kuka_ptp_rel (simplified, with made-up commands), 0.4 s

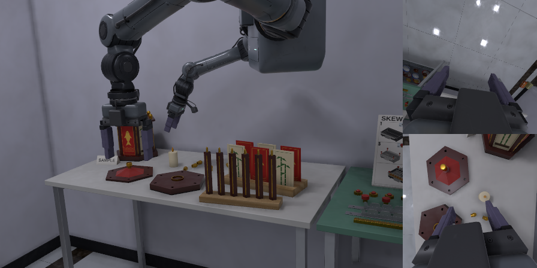R joints -25 71 11 85 -49 -17 89, 398 -654 212, 37 -13 -92, -34 -94 -1, 72. L joints 115 55 -128 112 -69 7 -147, 440 330 361, 0 0 -100, 94 -34 0, 94. Torso joints 627. Base. Camera 269 1317 628, -1 -97 -23, -100 2 -5

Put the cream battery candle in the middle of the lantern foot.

R: PTP_REL {A1 7.74, A2 -9.71, A3 -8.85, A4 -13.35, A5 18.12, A6 0.45, A7 -11.25}
